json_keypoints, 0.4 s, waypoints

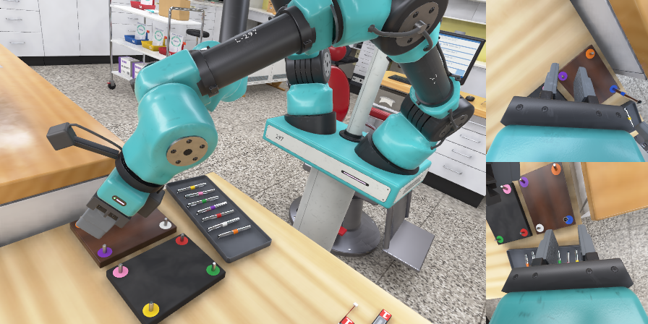R 695 -42 105, 53 -3 -85, -7 -100 0, 36. L 839 32 81, 38 -39 -84, -71 -70 0, 28. Camera 984 403 403, -67 -57 -47, -70 69 17
{"right": {"points": [632.0, -37.8, 207.1, 697.5, -13.8, 105.5, 693.5, -70.0, 105.3]}, "left": {"points": [793.4, 79.2, 181.4, 822.2, 15.4, 80.9, 856.7, 49.3, 81.0]}}

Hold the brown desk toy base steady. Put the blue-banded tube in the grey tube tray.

{"right": {"points": [631.9, -38.1, 207.5, 697.4, -13.9, 105.9, 693.5, -70.1, 105.6]}, "left": {"points": [794.2, 77.4, 152.4, 823.8, 13.3, 52.4, 858.3, 47.2, 52.6]}}
